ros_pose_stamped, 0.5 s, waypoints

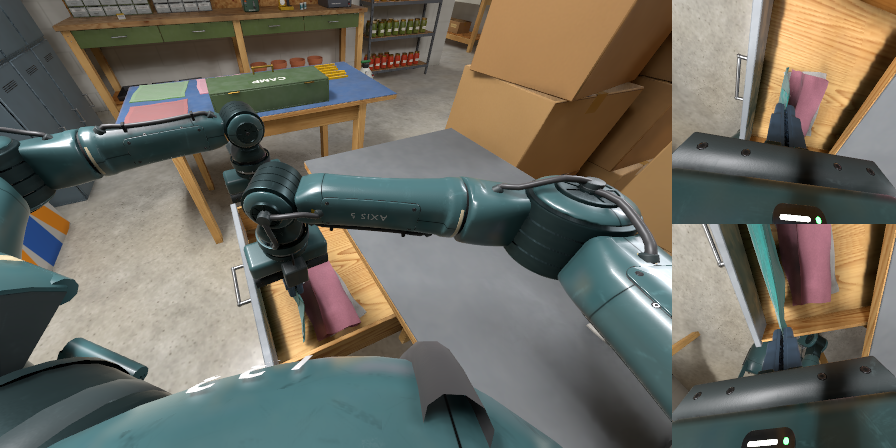R 305 167 883, 1 1 -100, 69 -72 0, 2. L 449 304 884, 0 0 -100, 69 -72 0, 2. Base. Head 18 46. Camera 106 25 1282, 66 22 -72, 31 -95 0
right_pose: {position: {x: 0.3046, y: 0.1670, z: 0.8833}, orientation: {x: -0.928, y: -0.373, z: -0.004, w: 0.002}}
right_gripper: {position: 0.0024}
left_pose: {position: {x: 0.4491, y: 0.3036, z: 0.8839}, orientation: {x: -0.928, y: -0.372, z: 0.001, w: 0.000}}
left_gripper: {position: 0.0022}
base: {forward: 0.0000, left: 0.0000, turn_left: 0.000}
head: {pan: 0.320, tilt: 0.799}

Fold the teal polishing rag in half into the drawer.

right_pose: {position: {x: 0.3254, y: 0.1440, z: 0.8651}, orientation: {x: -0.928, y: -0.373, z: -0.004, w: 0.002}}
right_gripper: {position: 0.0000}
left_pose: {position: {x: 0.4696, y: 0.2808, z: 0.8655}, orientation: {x: -0.928, y: -0.373, z: 0.000, w: 0.000}}
left_gripper: {position: 0.0000}
base: {forward: 0.0000, left: -0.0001, turn_left: 0.000}
